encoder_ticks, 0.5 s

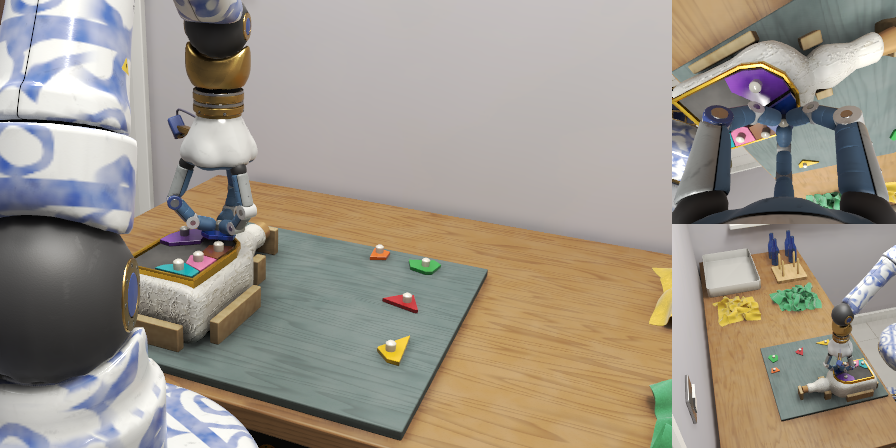R joints -47 24 -10 105 5 52 66, 401 284 104, -1 0 -100, 86 -50 0, 7, tips 0 -12 131, 10 6 131, -10 6 131. Torso joints 477. Base. Camera -115 -420 456, 67 65 -36, 71 -70 5
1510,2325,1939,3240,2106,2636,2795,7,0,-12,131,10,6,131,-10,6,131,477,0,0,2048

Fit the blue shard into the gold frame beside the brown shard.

1512,2330,1942,3242,2107,2629,2788,0,0,-8,128,3,2,127,-4,2,127,477,0,0,2048
